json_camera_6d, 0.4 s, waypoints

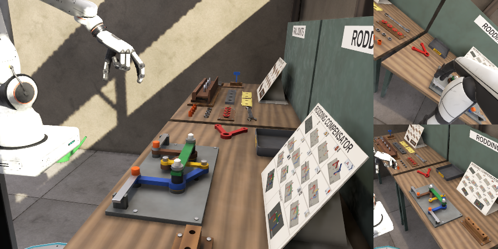R -271 -199 1305, -2 95 31, 99 6 -13, 129, tips 21 -10 176, 33 138 179, 9 143 178, -14 57 95, -30 55 85. Base. Camera 1341, 2 -95 -31
{"arm": {"position": [-0.271, -0.199, 1.305], "rotation": [0.145, -0.303, 0.942, 0.989, 0.061, -0.133], "gripper": 0.129, "thumb": [0.021, -0.010, 0.176], "index": [0.033, 0.138, 0.179], "middle": [0.009, 0.143, 0.178], "ring": [-0.014, 0.057, 0.095], "little": [-0.030, 0.055, 0.085]}, "base": [0.000, 0.000, 0.000]}

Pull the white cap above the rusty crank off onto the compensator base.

{"arm": {"position": [-0.233, -0.249, 1.258], "rotation": [0.145, -0.304, 0.942, 0.989, 0.061, -0.132], "gripper": 0.094, "thumb": [0.022, 0.010, 0.177], "index": [0.034, 0.120, 0.178], "middle": [0.009, 0.123, 0.178], "ring": [-0.014, 0.057, 0.094], "little": [-0.030, 0.055, 0.084]}, "base": [0.000, 0.000, 0.000]}
